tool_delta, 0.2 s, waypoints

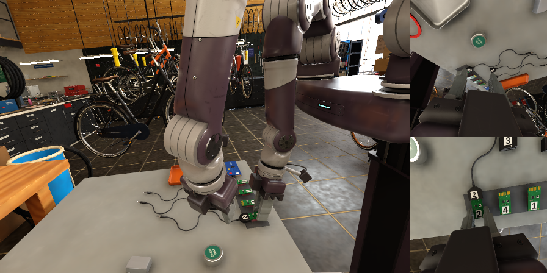R 119 389 452, -21 98 -2, -8 0 100, 23. L -1 286 352, 10 89 44, -81 -18 56, 50. Camera 412, -3 32 95, 100 9 0

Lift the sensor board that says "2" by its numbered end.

R503500490500499499490 L500500500
